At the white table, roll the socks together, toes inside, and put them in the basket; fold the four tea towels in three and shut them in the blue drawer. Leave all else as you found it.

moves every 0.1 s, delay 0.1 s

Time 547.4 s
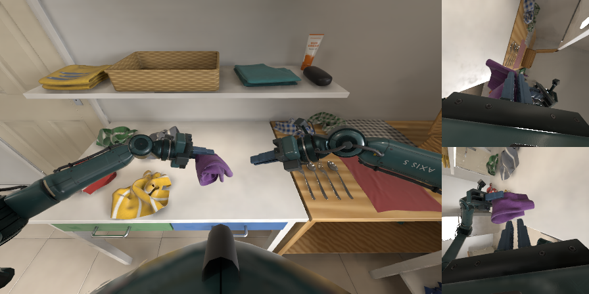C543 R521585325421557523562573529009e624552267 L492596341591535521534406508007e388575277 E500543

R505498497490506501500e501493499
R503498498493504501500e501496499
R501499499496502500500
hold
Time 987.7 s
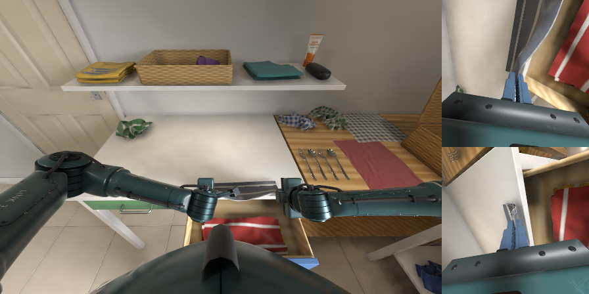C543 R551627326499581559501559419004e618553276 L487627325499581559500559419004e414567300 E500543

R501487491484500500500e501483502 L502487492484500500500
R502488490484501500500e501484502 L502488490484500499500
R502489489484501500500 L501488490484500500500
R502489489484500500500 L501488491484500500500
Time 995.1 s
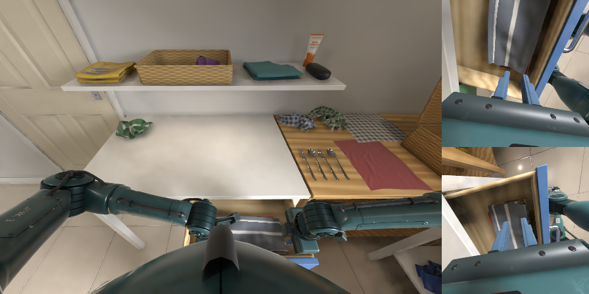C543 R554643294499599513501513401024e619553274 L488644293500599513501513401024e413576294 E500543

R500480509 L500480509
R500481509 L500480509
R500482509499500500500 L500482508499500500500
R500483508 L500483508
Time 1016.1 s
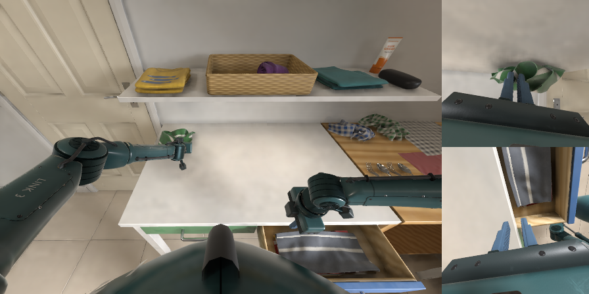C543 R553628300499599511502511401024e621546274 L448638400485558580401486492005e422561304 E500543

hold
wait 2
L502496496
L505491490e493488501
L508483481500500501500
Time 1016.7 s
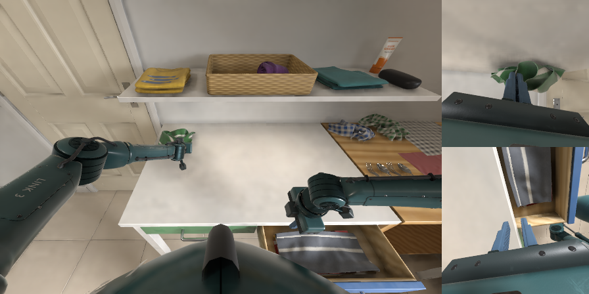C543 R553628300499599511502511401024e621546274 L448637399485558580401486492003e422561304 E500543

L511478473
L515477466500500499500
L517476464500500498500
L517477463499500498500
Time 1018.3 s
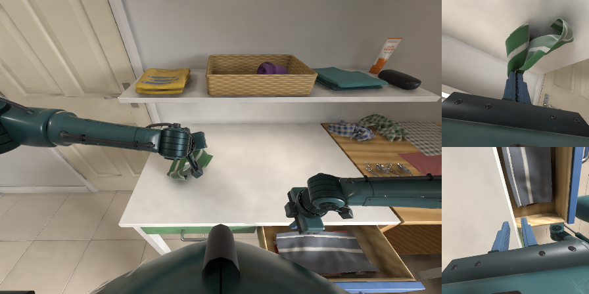C543 R553629300499599511502511401024e621546274 L475591351503568573403519486003e401534299 E500543

L514456491495498486500
L513455492496498486500
L513456492496498486500e496483494
L513456493495498487500e498482495
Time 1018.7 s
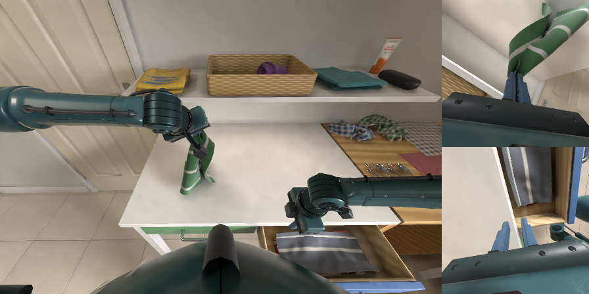C543 R553629300499599511502511401024e621546274 L480573347515571568409536481003e398527297 E500543

L513455494495498487500e498484495
L510455497496499488500e499486495
L507454500497499489500e499486495
L505455502497499490500e499486495
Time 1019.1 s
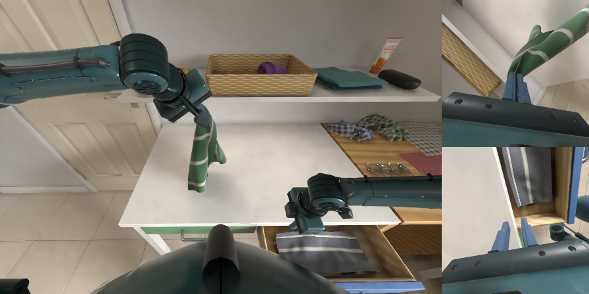C543 R553629300499599511502511401024e621546274 L485554344526572564417551476003e397520294 E500543

L505459502497499491500
L504468502498499493500
L502480501499499496500
L501490501
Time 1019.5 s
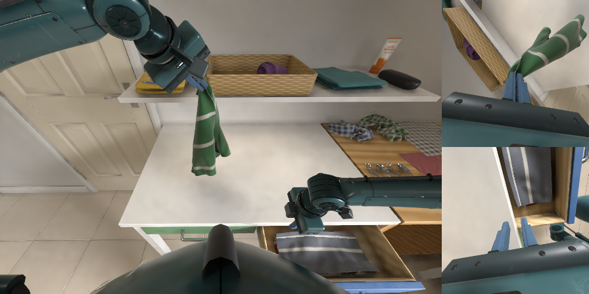C543 R553629300499599511502511401024e621546274 L487537345534571562425560472003e398515293 E500543

L500497500500500499500
L500500500
hold
hold
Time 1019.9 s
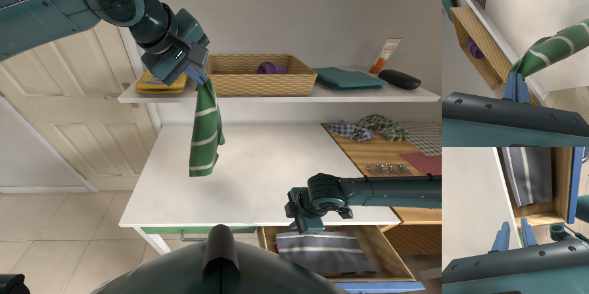C543 R553629300499599511502511401024e621546274 L488535345535571561426561472003e398515293 E500543

B497499500
B488493500
B474486500
B462480500
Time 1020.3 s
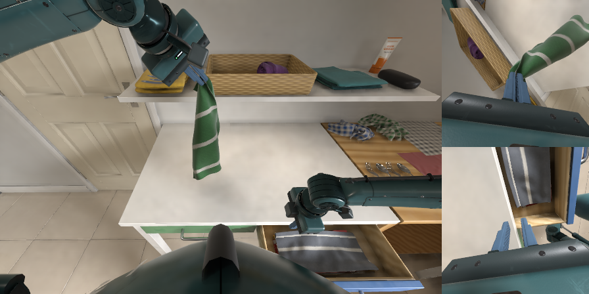C544 R554629300500599511502511401024e621546273 L488535345535571561426561472003e398515292 E500543

B459478500
B465481500
B479489500
B494496500
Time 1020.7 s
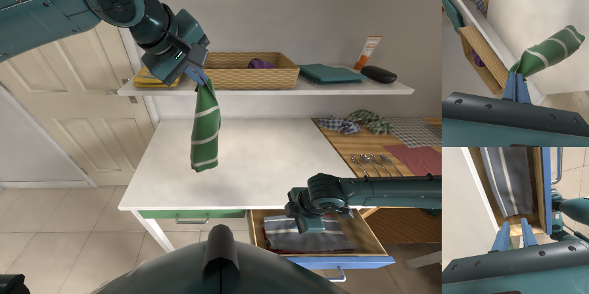C543 R553629300499599511502511401024e620546275 L488534345535570562426561472003e397515294 E500543

B501496500
B501492500
B499486500
B498481500
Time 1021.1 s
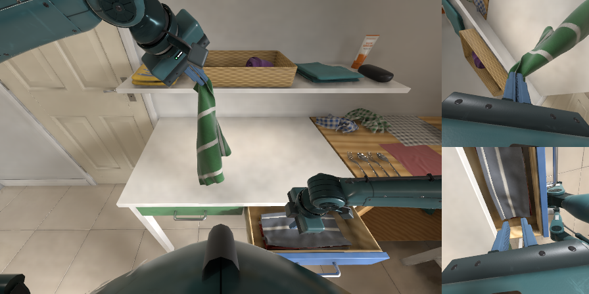C543 R554629300500599511502511401024e621546273 L488535345535571561426561472003e398515292 E500543

B497476500
B496472500
B496469500
B496467500
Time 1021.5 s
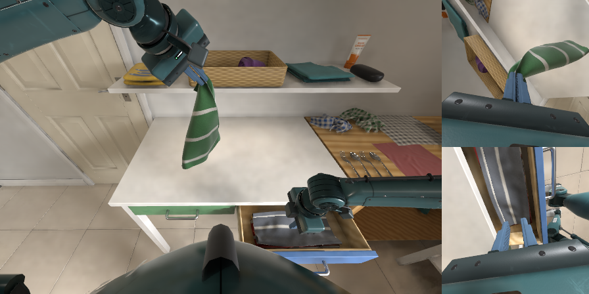C543 R554629300500599511502511401024e621546273 L488535345535571561426561472003e398515293 E500543

B496464500
B496462500
B496462500
B495462500
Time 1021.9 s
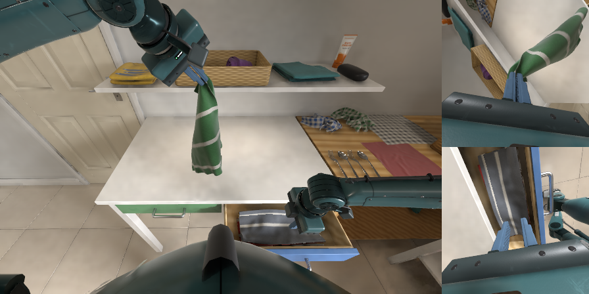C543 R553629300499599511502511401024e621546274 L488535345535571561426561472003e398515293 E500543

B495462500
B496462499
B496464499
B496467500
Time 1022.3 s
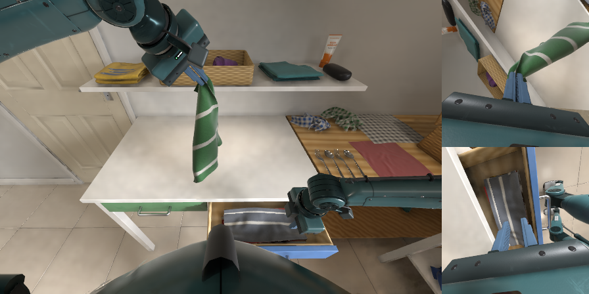C543 R553629300499599511502511401024e621546274 L488535345535571562426561472003e398515293 E500543

B497470500
B497473500
B497477500
B498481500
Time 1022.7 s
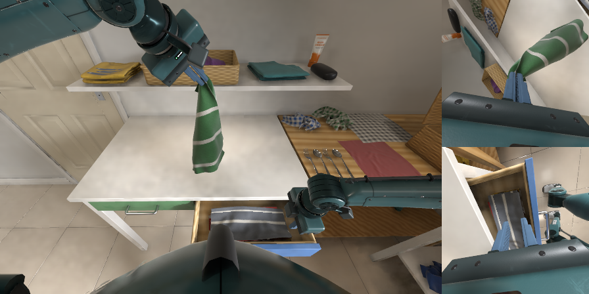C543 R553629300499599511502511401024e621546274 L488535345535571562426561472003e398515293 E500543

B499486500
B499491500
hold
hold
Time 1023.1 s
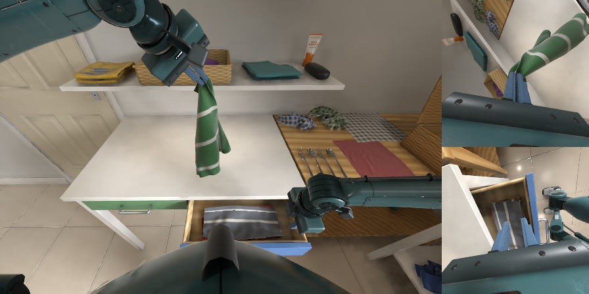C543 R553629300499599511502511401024e621546274 L488535345535571561426561472003e397515293 E500543

hold
hold
hold
hold
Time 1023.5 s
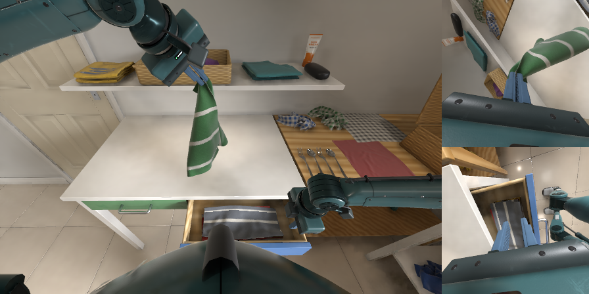C543 R553629300499599511502511401024e621546274 L488535345535571561426561472003e398515293 E500543

hold
hold
hold
hold
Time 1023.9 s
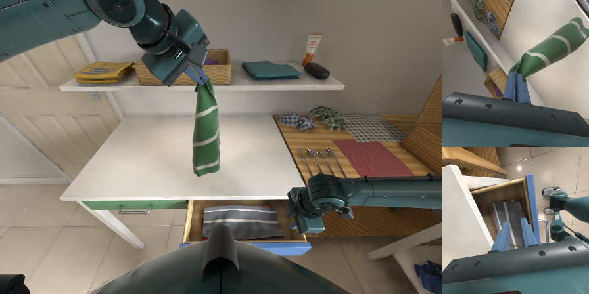C543 R553629300499599511502511401024e621546274 L488535345535571561426561472003e398515293 E500543

hold
hold
hold
hold
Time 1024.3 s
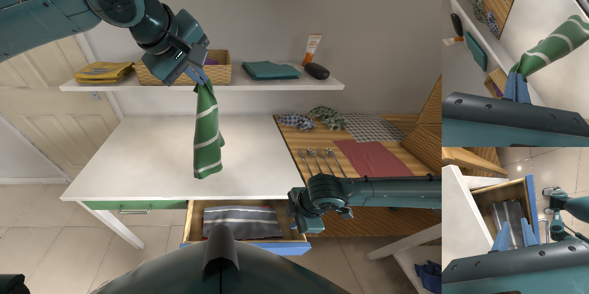C543 R553629300499599511502511401024e621546274 L488535345535571561426561472003e398515293 E500543

hold
hold
hold
hold
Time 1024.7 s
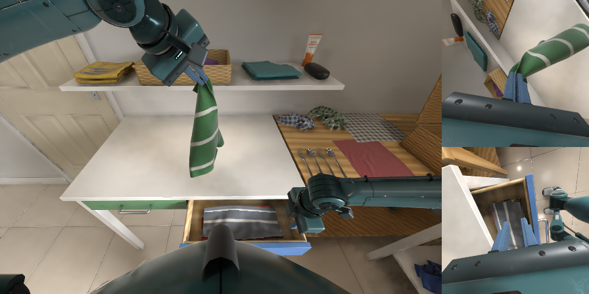C543 R553629300499599511502511401024e621546274 L488535345535571561426561472003e398515293 E500543

hold
hold
hold
hold
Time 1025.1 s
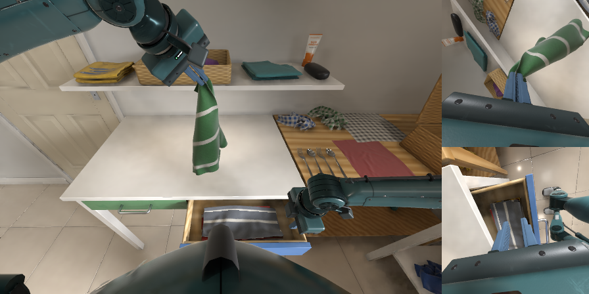C543 R553629300499599511502511401024e621546274 L488535345535571561426561472003e398515293 E500543

hold
hold
hold
hold
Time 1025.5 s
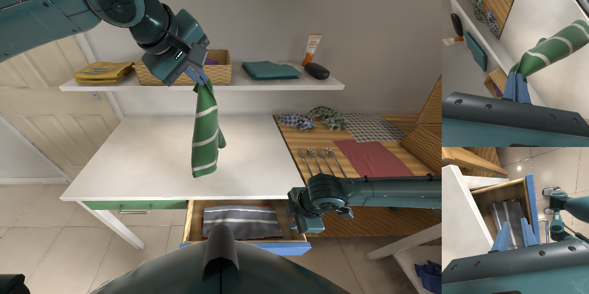C543 R553629300499599511502511401024e621546274 L488535345535571561426561472003e398515293 E500543

hold
hold
hold
hold
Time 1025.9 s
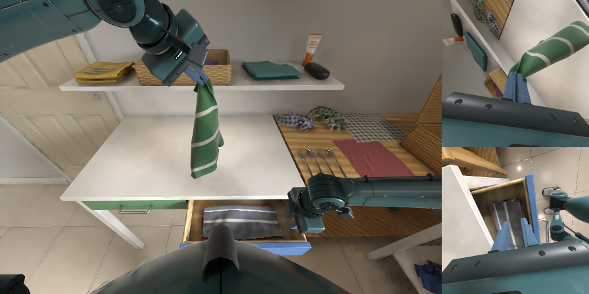C543 R553629300499599511502511401024e621546274 L488535345535571561426561472003e398515293 E500543

hold
hold
hold
hold
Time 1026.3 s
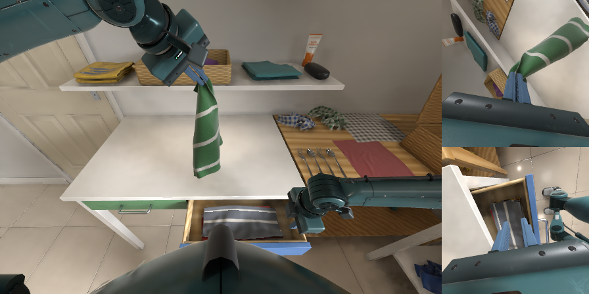C543 R553629300499599511502511401024e621546274 L488535345535571561426561472003e398515293 E500543

hold
hold
hold
hold
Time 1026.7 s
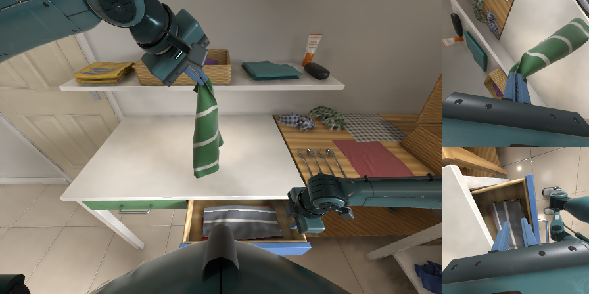C543 R553629300499599511502511401024e621546274 L488535345535571561426561472003e398515293 E500543

hold
hold
hold
hold
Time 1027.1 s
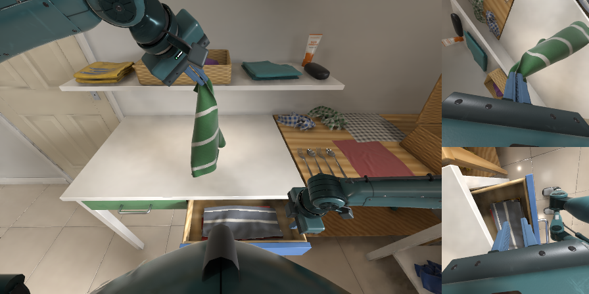C543 R553629300499599511502511401024e621546274 L488535345535571561426561472003e398515293 E500543

hold
hold
hold
hold
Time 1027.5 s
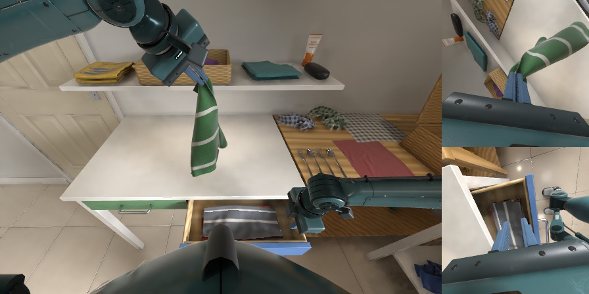C543 R553629300499599511502511401024e621546274 L488535345535571561426561472003e398515293 E500543

hold
hold
hold
hold
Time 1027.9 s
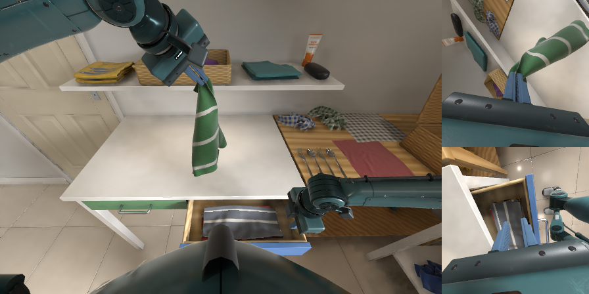C543 R553629300499599511502511401024e621546274 L488535345535571561426561472003e398515293 E500543

hold
hold
hold
hold
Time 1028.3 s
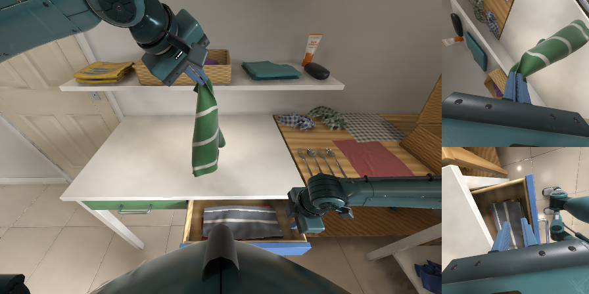C543 R553629300499599511502511401024e621546274 L488535345535571561426561472003e398515293 E500543

R501503500
R503508500499500500496
R506515500497500500500
R508520500496500500493
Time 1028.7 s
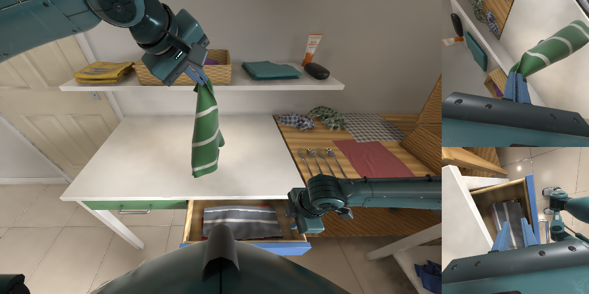C543 R554630300499599511501511401023e621546274 L488535345535571562426561472003e398515293 E500543

R509524500496500500500
R510525500496500499497
R510526500496500499500
R510526500496500500500
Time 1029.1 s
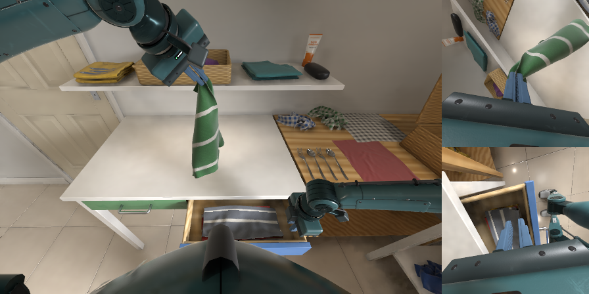C543 R558640300500600505502505400013e620550274 L488535345535571561426561472003e398515293 E500543

R507526500497500500500
R505526499498500500497
R503525499
R502523499e494509505
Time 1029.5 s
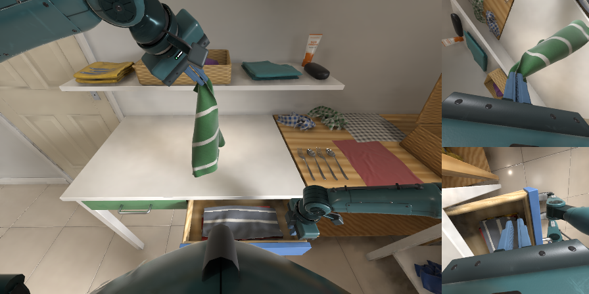C543 R561651300500600500502500400010e618554275 L488535345535571562426561472003e398515293 E500543

R501518499e495506505
R501512500
hold
R500501500
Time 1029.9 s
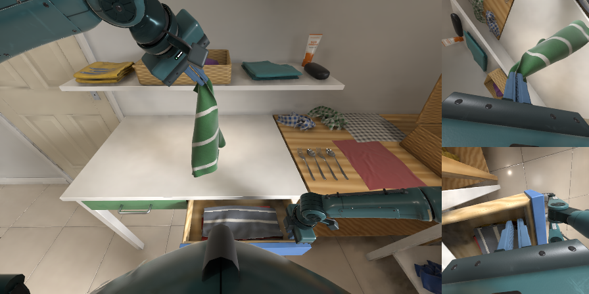C543 R561659300500600500501500400010e616557277 L488535345535571561426561472003e398515293 E500543

hold
hold
R500500499
R500500498
R500500497
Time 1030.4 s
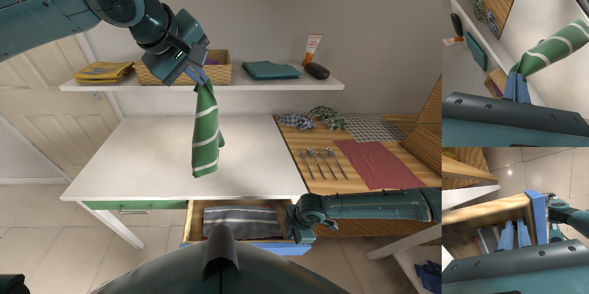C543 R561659300500600500502500400010e616557277 L488535345535571561426561472003e398515293 E500543

R500500495
R500500493
R500500492
R500500491
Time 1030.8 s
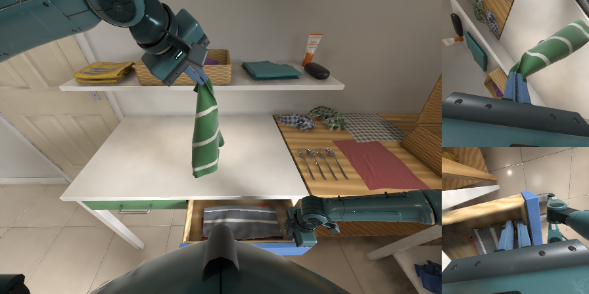C543 R561659298500600500501500400010e617557276 L488535345535571561426561472003e398515293 E500543

R500500489500501500500
R500500489
R500500489
R500500489
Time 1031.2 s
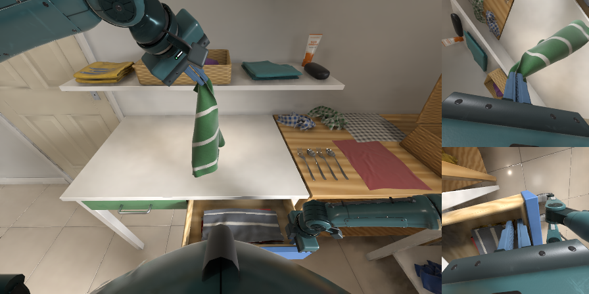C543 R561659294500600501501501400010e618558275 L488535345535571561426561472003e398515293 E500543

R500500489
R500500489
R500500489
R500500490
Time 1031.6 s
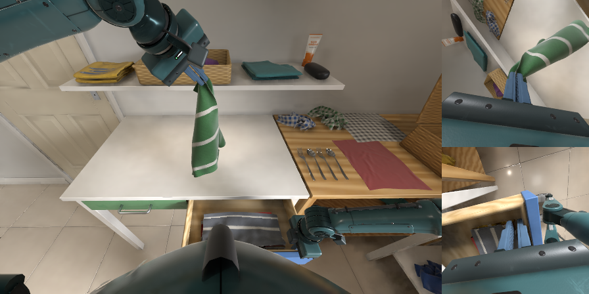C543 R561659290500600501501501400010e619558273 L488535345535571561426561472003e398515293 E500543

R500500492
R500500495
R500500497
R500500498
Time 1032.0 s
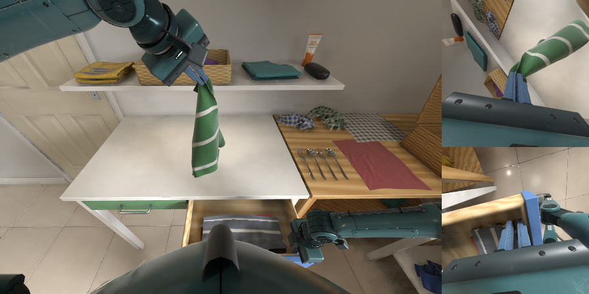C543 R561659288500600500501500400010e619558272 L488535345535571561426561472003e398515293 E500543

hold
hold
hold
R500495500
R499487502500500500503
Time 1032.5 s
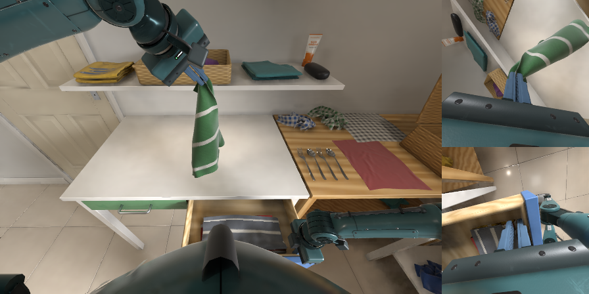C543 R562659287500600500501500400010e619558271 L488535345535571561426561472003e398515293 E500543

R499475504500500500503
R499467506500500501500
R498462512500500505500
R497461517500500510506e512475485
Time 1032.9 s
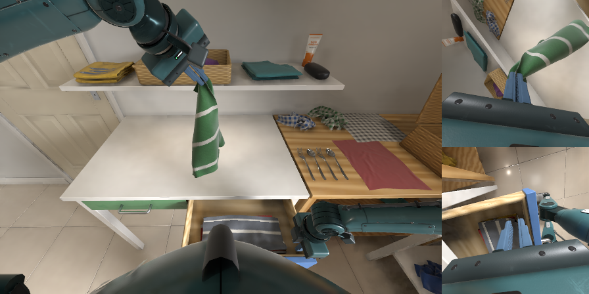C543 R561648289499600500501500400013e622554269 L488535345535571562426561472003e398515293 E500543

R496462521500500513500e513477481
R496463522500500515504
R497463523500500516500
R496463523500500516503
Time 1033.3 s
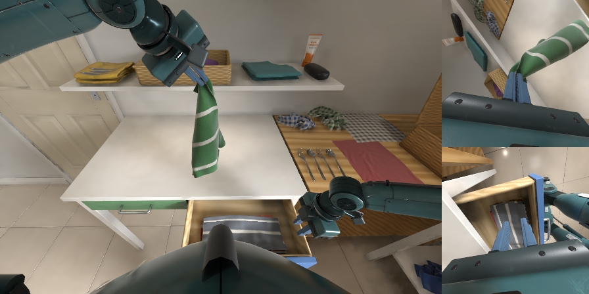C543 R560632298479598500501500400023e627545262 L488535345535571562426561472003e398515293 E500543

R495467524499500517500
R494472527499500518500
R493478531500500519500
R492483532500500520504
